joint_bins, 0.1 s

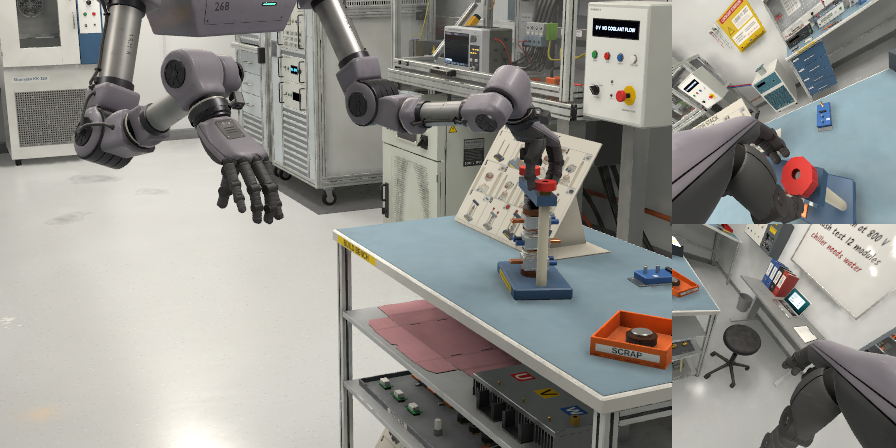R joints 7 24 114 20 -83 10, 502 -368 313, 0 0 -100, 100 0 0, 96, tips 15 -12 123, 26 105 124, 5 106 125, -16 106 122, -40 102 103. L joints 26 -1 71 -38 -95 85, 543 370 240, 0 0 -100, -2 -100 0, 51, tips 14 -14 124, 24 -80 125, 5 -80 125, -11 -40 66, -27 -38 59. Torso joints 711. Base. Camera 1614 -1287 657, -69 68 -25, 71 71 -1

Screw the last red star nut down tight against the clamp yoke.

128 128 128 128 128 128 255 128 128 128 128 128 128 128 128 128 128 128 128 128 128 128 129 127 127 128 128 128 136 128 128 128 128 128 128 128 128 128 128 128 128 128 128 128 128 128 128 128
